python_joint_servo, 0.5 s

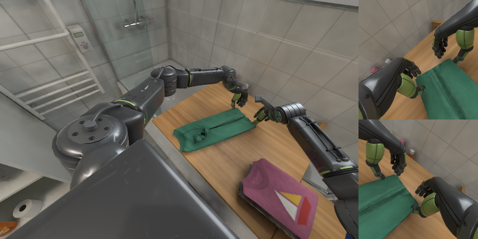R joints 68 5 -74 59 44 -56 52, 638 56 814, -2 20 -98, 99 15 1, 35, tips 15 22 124, 21 72 126, 4 72 125, -12 72 122, -28 74 110. L joints 74 32 -82 58 90 -46 2, 656 171 818, -9 -19 -98, -92 39 1, 35, tips 15 -22 124, 21 -72 125, 4 -72 125, -13 -72 122, -27 -74 110. Torso joints 366. Base. Head 45 52. Camera 78 55 1327, 43 43 -79, 71 -71 0
right.servo_j([1.194, 0.092, -1.294, 1.025, 0.776, -0.973, 0.911])
right.gripper.move(0.035)
right.move_thumb(0.015, 0.022, 0.124)
right.move_index(0.021, 0.072, 0.126)
right.move_middle(0.004, 0.072, 0.125)
right.move_ring(-0.012, 0.072, 0.122)
right.move_little(-0.028, 0.074, 0.110)
left.servo_j([1.294, 0.557, -1.427, 1.010, 1.571, -0.797, 0.032])
left.gripper.move(0.035)
left.move_thumb(0.015, -0.022, 0.124)
left.move_index(0.021, -0.072, 0.125)
left.move_middle(0.004, -0.072, 0.125)
left.move_ring(-0.013, -0.072, 0.122)
left.move_little(-0.027, -0.074, 0.110)
torso.move(0.366)
base.move(0.000, 0.000, 0.000)
head.move(0.786, 0.908)

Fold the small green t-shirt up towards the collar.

right.servo_j([1.191, 0.082, -1.320, 1.011, 0.746, -0.969, 0.993])
left.servo_j([1.273, 0.427, -1.360, 0.771, 1.668, -0.827, -0.205])
